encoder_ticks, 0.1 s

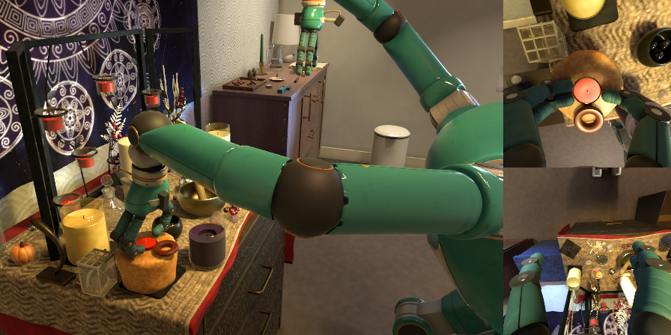R joints 169 72 -94 82 -56 115 139, 487 -227 354, 0 0 -100, 0 100 0, 126, tips 0 -75 146, 12 74 147, -12 74 147. L joints 125 73 -82 72 -81 81 -75, 678 313 85, 19 -7 -98, -22 -98 2, 36, tips 0 28 130, 12 -26 130, -12 -25 131. Torso joints 254. Camera 284 867 517, 29 -88 -39, -95 -32 1
3969,2872,979,2976,1416,3359,3625,126,0,-75,146,12,74,147,-12,74,147,3475,2882,1111,2869,1128,2967,1190,36,0,28,130,12,-26,130,-12,-25,131,254

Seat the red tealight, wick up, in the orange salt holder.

3969,2872,979,2976,1416,3359,3625,126,0,-75,146,12,74,147,-12,74,147,3475,2882,1111,2869,1128,2967,1190,43,0,31,130,12,-29,130,-12,-29,131,254
